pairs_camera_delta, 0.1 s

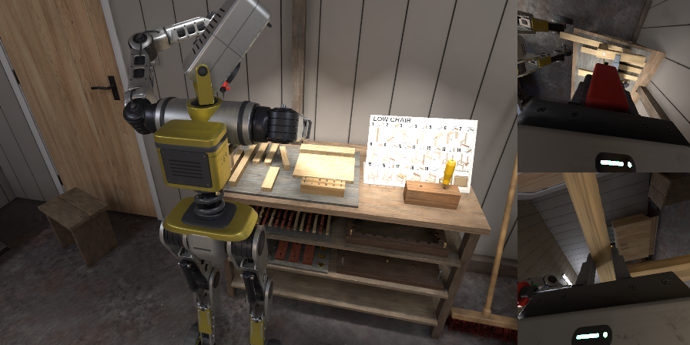R -126 -221 1548, -98 -6 17, 4 85 53, 29. L -149 -393 1380, 6 85 52, 25 -52 82, 42. Base. Camera 1620, -4 -85 -53

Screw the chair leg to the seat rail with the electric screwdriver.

R: grip=+17 | L: position x=+0 y=-1 z=+0 grip=-10 | base forward=+0 left=+0 turn_left=+0.0
